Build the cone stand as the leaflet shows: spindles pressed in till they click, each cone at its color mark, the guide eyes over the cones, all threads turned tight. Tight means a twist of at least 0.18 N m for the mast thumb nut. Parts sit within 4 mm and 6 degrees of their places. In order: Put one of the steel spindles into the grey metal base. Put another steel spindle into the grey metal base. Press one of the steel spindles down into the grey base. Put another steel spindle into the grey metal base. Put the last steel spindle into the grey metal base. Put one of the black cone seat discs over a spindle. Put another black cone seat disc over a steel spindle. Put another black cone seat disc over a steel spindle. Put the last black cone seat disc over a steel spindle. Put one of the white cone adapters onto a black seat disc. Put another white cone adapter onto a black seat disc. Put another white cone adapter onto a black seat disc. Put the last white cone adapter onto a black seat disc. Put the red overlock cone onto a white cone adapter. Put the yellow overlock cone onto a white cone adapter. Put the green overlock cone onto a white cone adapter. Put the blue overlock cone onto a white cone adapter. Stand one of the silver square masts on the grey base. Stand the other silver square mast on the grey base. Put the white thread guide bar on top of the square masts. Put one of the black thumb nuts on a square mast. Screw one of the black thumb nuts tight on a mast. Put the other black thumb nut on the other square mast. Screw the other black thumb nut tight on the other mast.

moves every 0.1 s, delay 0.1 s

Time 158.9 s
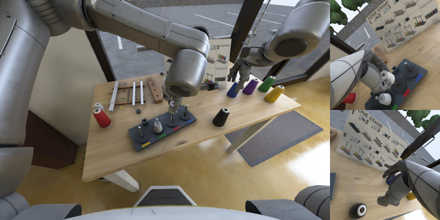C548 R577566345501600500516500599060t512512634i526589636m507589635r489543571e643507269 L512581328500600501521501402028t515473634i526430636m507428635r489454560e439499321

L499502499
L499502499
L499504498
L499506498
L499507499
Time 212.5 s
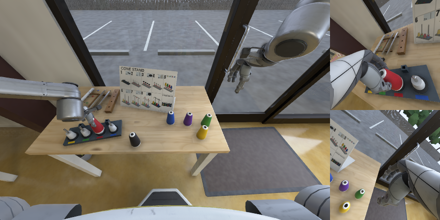C548 R577566345501600500516500599060t512512634i526589636m507589635r489543571e644507268 L401626339499600501563501422035t514476634i525424635m507424636r489454560e364518281

L500506499t500486497
L500503499t500486497
L501501499t500486497
L501500499t500486497
Lt500486497
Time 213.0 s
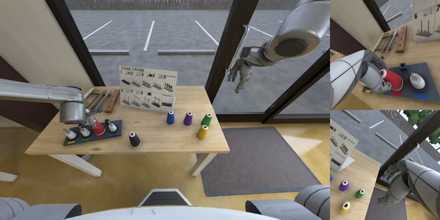C548 R577565345501600500516499599060t512512634i526589636m507589635r489543571e644507268 L401630339499600501563501422035t514476634i525424635m507424636r489454560e365520283

Lt500486497
Lt500486497
Lt500486497
R506500494500502500500 Lt500493499i500503500m500504499
R516501486500506500500 Lt500499500i500501500m500501500
R527502477500511500500 Lt500501500i500499500m500499500
R536503471500515500500
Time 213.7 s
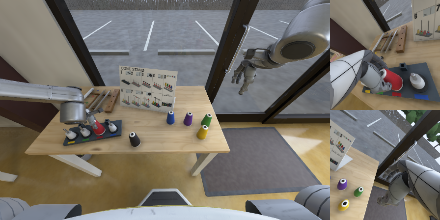C548 R582566341501600500523500597060t512512634i526589636m507589635r489543571e645507265 L401630339499600501563501422037t514477635i526423636m507424636r489454560e365520282

R541504467500516500500 L500492499t500501500i500499500m500499500
R542504466500517500500 L500479499i500499500m500499500
R542504466499517500500 L504466499500501500500t499504500i500495500m500495500r500500501
R542504466499517500500 L511458499500502500500t499505500i500494500m500493500r500502505
R543504466499517499500 L524464498500503500500r500503507
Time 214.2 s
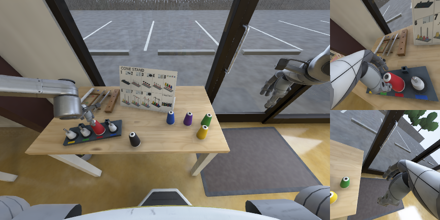C548 R601568326500600501548500587060t512512634i526589636m507589635r489543571e652513241 L402622339499600501562501422041t514479635i526421636m507421636r489454560e363517278

R542504466499517499500 L540479498499504500500t500501500r500503507e516488522
R538504470500515500500e500514461 L550492499499504500500r500501506e526492538
R532503476500513500500e498513468 L554499499500505500500e531497545
R524502482499510500500e498509478 L554501498500505500500e535500545
R515501487499506499500 L553501497500504500500r500500501e537501544
